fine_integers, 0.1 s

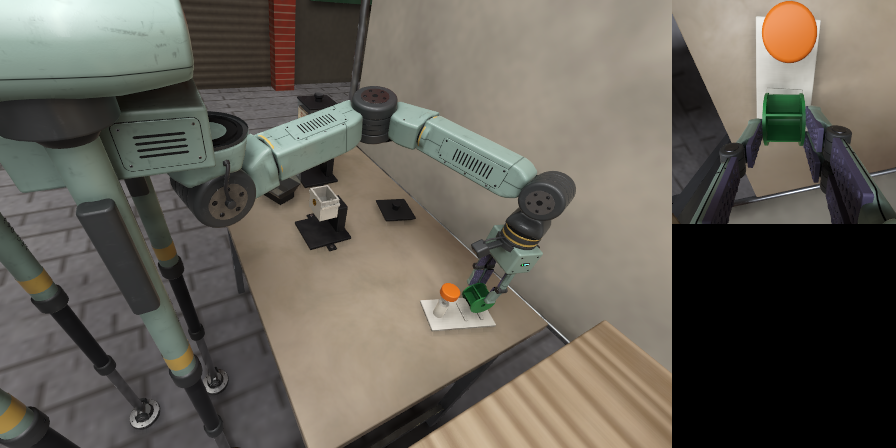R 716 -274 101, 0 0 -100, 27 96 0, 39. Base. Camera 187 -481 608, 40 65 -65, 89 -44 10
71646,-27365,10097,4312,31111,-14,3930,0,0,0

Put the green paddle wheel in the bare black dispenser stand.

71253,-26689,14997,1585,31367,-13,3175,-15,5,1
